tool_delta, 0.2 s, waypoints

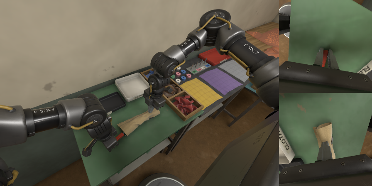R 85 567 393, -8 99 -7, 62 0 -78, 0. L -108 598 220, 7 100 5, -67 1 74, 15. Base. Camera 615, 3 74 67, 100 -5 0

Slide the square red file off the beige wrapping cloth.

R500500500500500500500 L516500498500502501492 B500500500
